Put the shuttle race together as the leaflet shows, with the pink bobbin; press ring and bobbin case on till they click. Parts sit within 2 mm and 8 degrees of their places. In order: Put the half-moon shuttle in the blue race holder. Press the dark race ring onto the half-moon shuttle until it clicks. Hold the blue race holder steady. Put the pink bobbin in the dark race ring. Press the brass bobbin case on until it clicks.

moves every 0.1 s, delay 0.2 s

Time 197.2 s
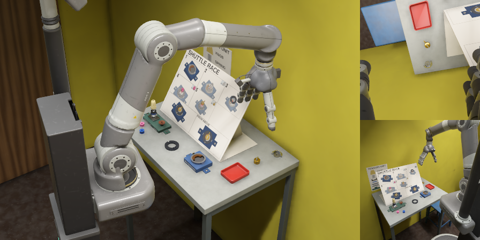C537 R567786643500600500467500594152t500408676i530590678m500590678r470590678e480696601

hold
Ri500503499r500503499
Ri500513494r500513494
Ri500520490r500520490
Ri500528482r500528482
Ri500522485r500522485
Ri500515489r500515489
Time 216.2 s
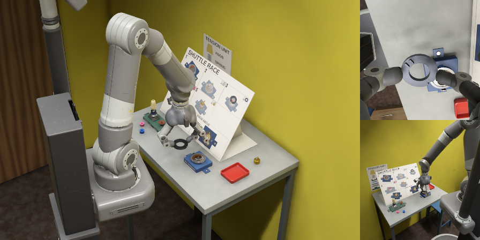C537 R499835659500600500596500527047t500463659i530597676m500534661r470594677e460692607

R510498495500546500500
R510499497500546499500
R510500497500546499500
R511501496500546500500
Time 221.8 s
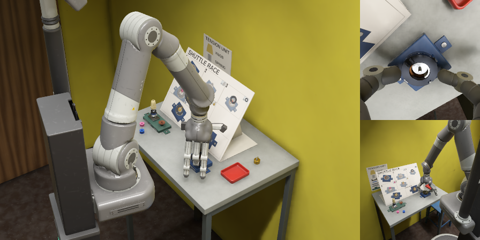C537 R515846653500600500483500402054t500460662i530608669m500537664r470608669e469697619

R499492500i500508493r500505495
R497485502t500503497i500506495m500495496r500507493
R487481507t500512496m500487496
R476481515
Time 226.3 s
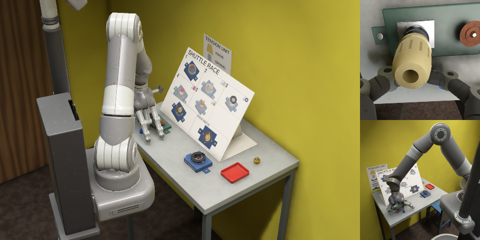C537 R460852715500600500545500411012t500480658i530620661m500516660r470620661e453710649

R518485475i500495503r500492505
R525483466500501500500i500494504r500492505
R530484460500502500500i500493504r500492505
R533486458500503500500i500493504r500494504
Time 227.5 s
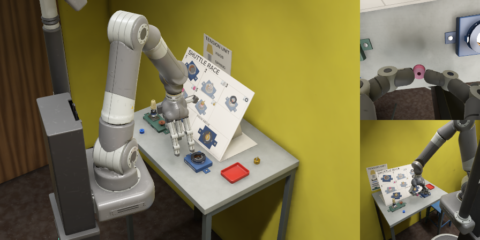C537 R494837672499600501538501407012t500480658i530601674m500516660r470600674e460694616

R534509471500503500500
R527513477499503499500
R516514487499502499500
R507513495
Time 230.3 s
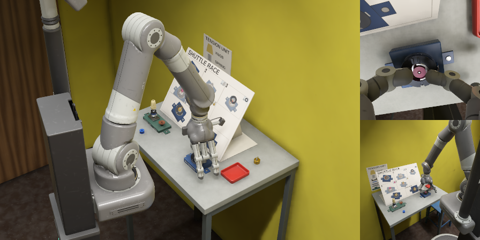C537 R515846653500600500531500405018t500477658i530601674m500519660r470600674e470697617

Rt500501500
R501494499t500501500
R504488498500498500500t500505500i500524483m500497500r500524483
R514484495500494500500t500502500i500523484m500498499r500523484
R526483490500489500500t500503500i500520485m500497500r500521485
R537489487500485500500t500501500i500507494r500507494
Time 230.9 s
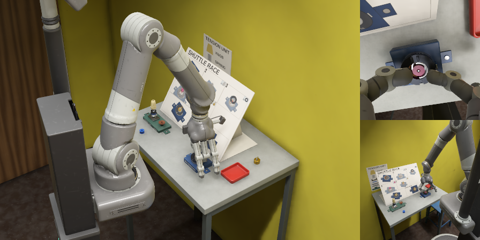C537 R516844653500600500532500405018t500478657i530605672m500519660r470604672e469696615

R543495485500482500500t500502499i500496503m500496498r500496503
R547499487500480501500t500499500i500501499m500499500r500501499
R549501491500479500500t500502499i500498502m500497499r500499501
R549501497500479499500t500500501i500503497m500500501r500504497
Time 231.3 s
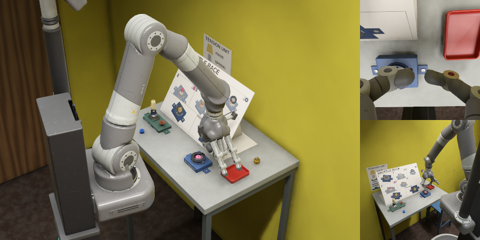C537 R531839647500600500552500415013t500480657i530623658m500516659r470622659e474696612

R548501502500480499500t500502499i500498502m500497499r500498502
R546501509500482500500t500501501i500502498m500502501r500502498
R543502514500485500500i500502498
R536505517500490499500t500500501
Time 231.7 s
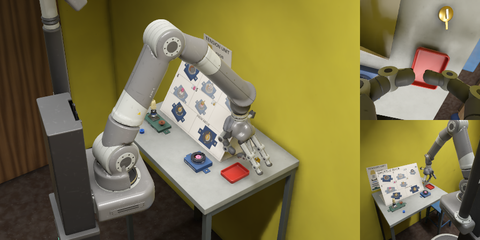C537 R552839644500600500576500436010t500481657i530623659m500514659r470624658e487702614

R526508516500495499500
R516508513
R509507509
R504503504
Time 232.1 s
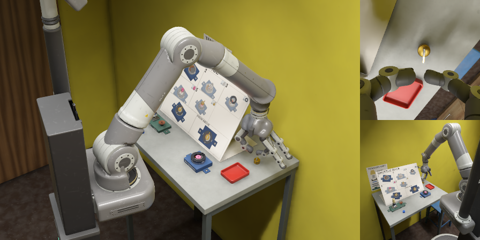C537 R569841651499600500586501449011t500481658i530624657m500516660r470625657e499711618

R501501501
hold
hold
R500506500
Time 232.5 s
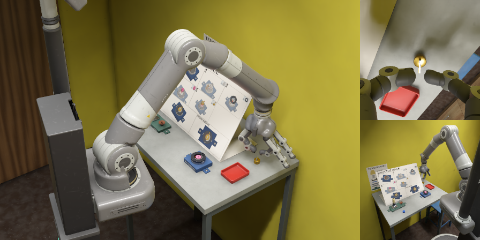C537 R571843653500600500586500449011t500481658i530624657m500516660r470625657e501713620

R501511500500499500500
R501514500
R501513501500499500500
R499511500
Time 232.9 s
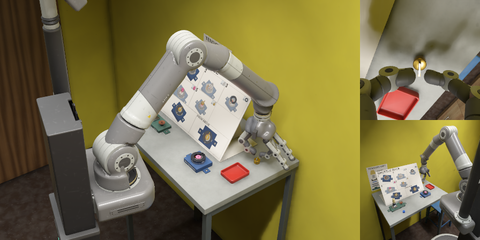C537 R572847653500600500587500450011t500481658i530624657m500516660r470625657e502714621

R500509500
R500506500
R500503500t500505500m500496501
hold
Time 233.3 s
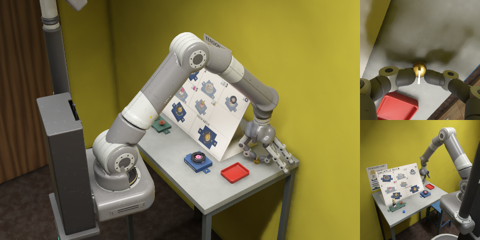C537 R572851653500600500587500450011t500481658i530624657m500516660r470625657e505717622

R500501500t500505500m500495500
Rt500504500m500495500
Rt500499500m500495500
Rm500495500
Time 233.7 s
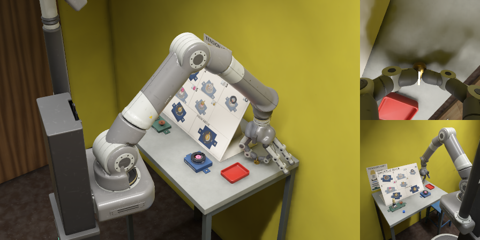C537 R572852653500600500587500450003t500486658i530624657m500512660r470625657e505717622

Rt500500499i500500501m500499499r500499501
Rt500504498i500496503m500497498r500495504
Rt500507497i500493506m500494496r500493506
Ri500493506m500493496r500493506
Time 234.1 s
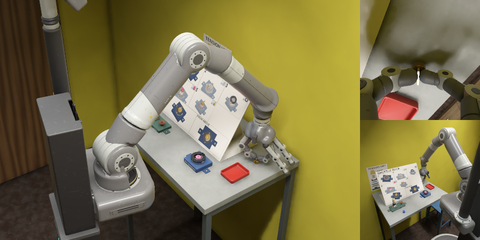C537 R572852653500600500587500450001t500485658i530625657m500509660r470624657e505717622

R500500500t500506497i500492506m500492496r500492506
R500495500i500492506r500492506
R499490499i500492506r500492506
R496487493500497499500i500492505r500492505
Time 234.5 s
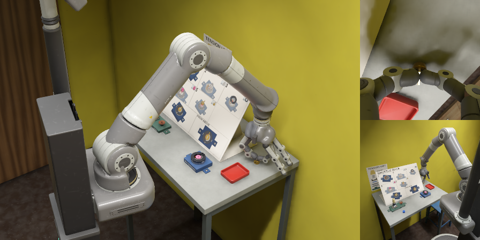C537 R572851653500600500587500450000t500487657i530616664m500509659r470616664e505717622

R493485486500493499500i500492505r500492505
R487481477500488500500i500492505r500492505
R481478470500483501500i500492505r500492505
R475478466500475501500i500492504r500492504
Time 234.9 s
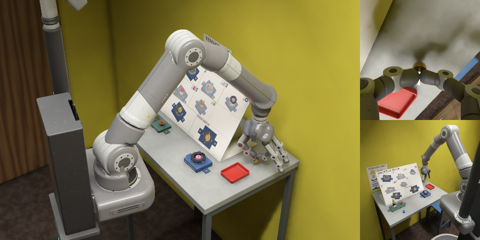C537 R569845649501600500590499457000t500487657i530606670m500509659r470606670e501713619

R471481465500469501500
R469485468500464501500i500496502
R469487473500460500500i500496502r500497501
R469488479499458501500
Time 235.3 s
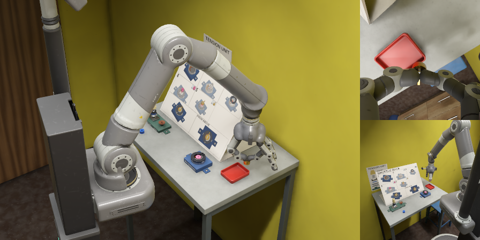C537 R557836635500600500600500497000t500487657i530598675m500509659r470597675e491702607

R470489484499457501500
R472489489499456501500
R473487494500455501500
R474487501500455501500
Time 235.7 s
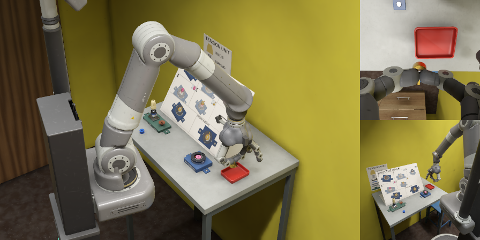C537 R543831626501600500581499559000t500487657i530595676m500509659r470595676e478695598

R475487506499455501500
R476488512499455500500
R476491519500456501500
R476499526500457501500
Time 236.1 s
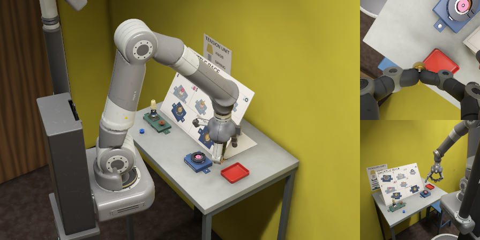C537 R532825627501600500524500597000t500487657i530595677m500509659r470595676e466692595

R477508532500460501500
R479519535500468501500
R481527534500476500500
R485528528501485500500
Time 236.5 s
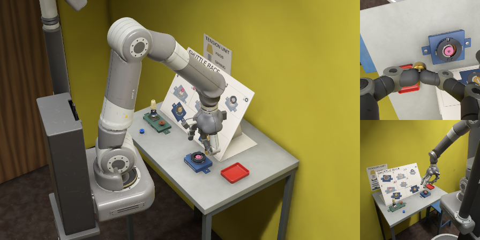C537 R522827640500600500461500592000t500487657i530595677m500509659r470595676e462691596

R489525521501492500500
R493520514
R495515510501499500500
R497508505
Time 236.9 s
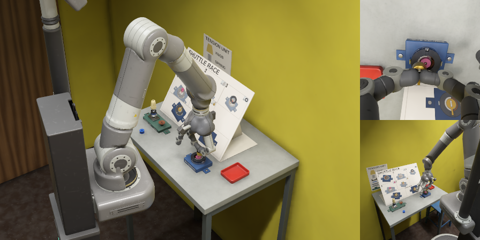C537 R516838651500600499443500582000t500487657i530595677m500509659r470595676e473694602

hold
hold
hold
hold
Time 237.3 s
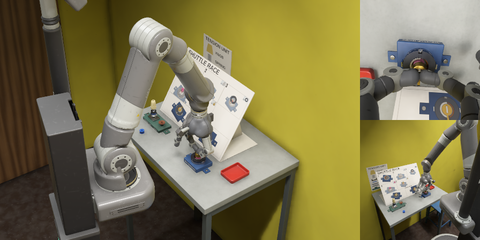C537 R515841653500600500443500582000t500487657i530595677m500509659r470595676e476696605

R500501499500501500500
R500503499
R500504500
R500504500
R500504500
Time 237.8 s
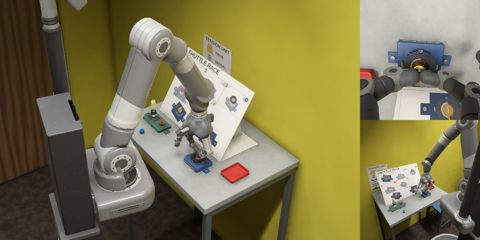C537 R515842653500600500443500582000t500487657i530595677m500509659r470595676e477696605

R500504500
R500504500
R500504500
R500504500
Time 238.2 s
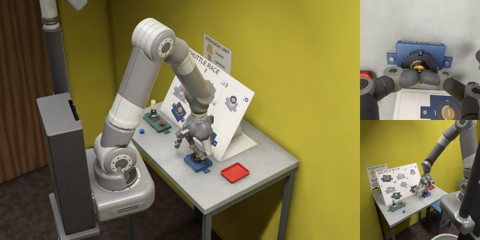C537 R515844653500600500443500582000t500487657i530595677m500509659r470595676e478696605

R500503500
R500502500
hold
hold
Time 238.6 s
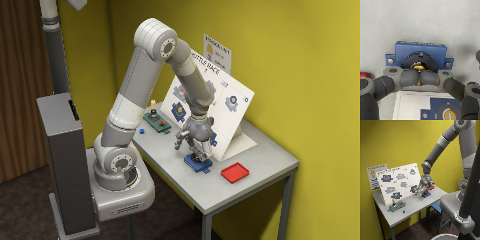C537 R515846653500600500443500582000t500487657i530595677m500509659r470595676e480697606

R500504499
R500507499
R500509500
R500512500
R500514499
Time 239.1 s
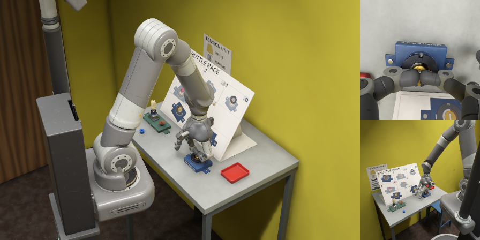C537 R515846653500600500443500582000t500487656i530595677m500509658r470595676e480697606

R499516499
R499517499
R499518499
hold
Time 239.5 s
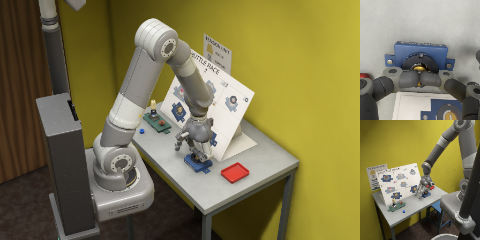C537 R515847653501600501443500582000t500487654i530595677m500509656r470595676e481697607

hold
R499512499
R499505499
R499500499
R499496499
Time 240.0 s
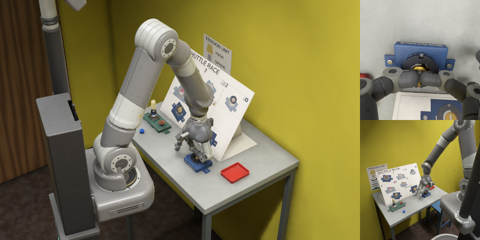C537 R515847653501600501443500582000t500487654i530595677m500509656r470595676e480698607

R499496499
R500497500m500491495
hold
hold
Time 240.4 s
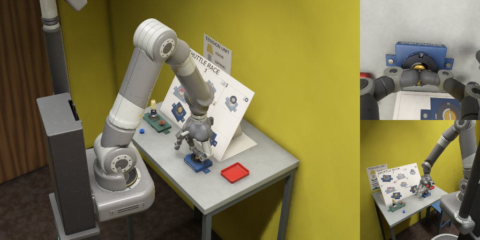C537 R515845653500600500443500582000t500488656i530595677m500509660r470595676e479697606

hold
Rt500504498m500493496
Rt500501500m500498499
Rt500499500m500501500
Rt500498500m500502500
Rt500496500m500504500
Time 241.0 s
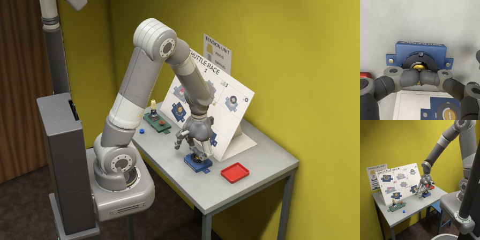C537 R515845653500600500443500582000t500488657i530595677m500509659r470595676e479697606

Rt500495500m500505500
Rt500497500i500504498m500505500r500504498
Rt500498500i500516491r500515492
Rt500499501i500519489r500520488
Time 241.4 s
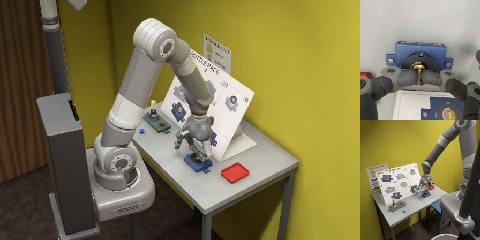C537 R515845653500600500443500582005t500484657i530595677m500513659r470595676e479697606

Rt500499501i500519488m500501501r500520488
R500499500t500499501i500516488r500516489
R500492500i500512491r500510492
R500483500t500496500m500504500r500505495
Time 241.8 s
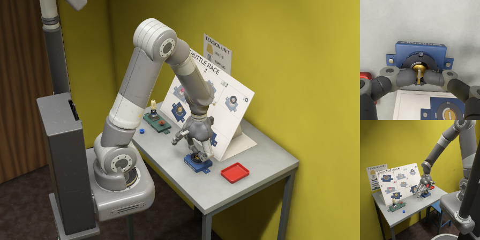C537 R515845653500600500443500582009t500482658i530614665m500515660r470617664e479697606

R499474499t500488500i500504497m500512500r500503497
R499466498t500481502i500501499m500519501r500503497
R496459497r500503497
R491457494r500503497
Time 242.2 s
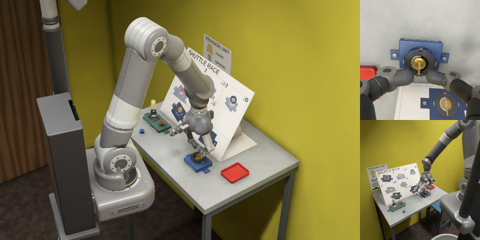C537 R515836653500600500443500582022t500477658i530624657m500522660r470620661e473694603

R484468490r500503497
R480483486r500506494
R482495487
R487501491t500499500
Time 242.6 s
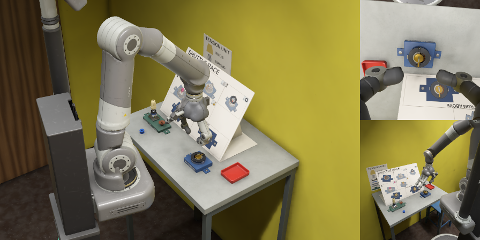C537 R509820650501600501443500582048t500463659i530624657m500535661r470618663e455690596

R493502495
hold
hold
hold
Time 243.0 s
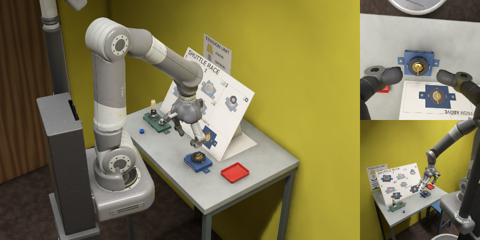C537 R504820646500600500443500582049t500462659i530624657m500535661r470619662e447689594

hold
hold
hold
hold
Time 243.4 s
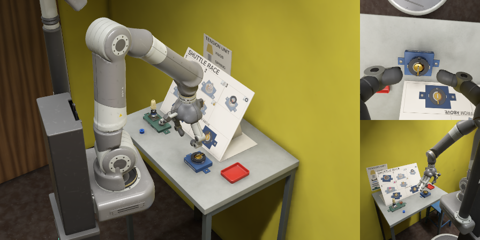C537 R504820646500600500443500582049t500462659i530624657m500535661r470619662e447689594

hold
hold
hold
hold
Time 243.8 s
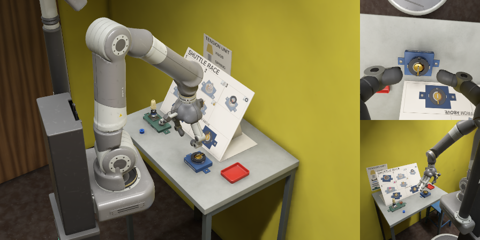C537 R504820646500600500443500582049t500462659i530624657m500535661r470619662e447689594

done
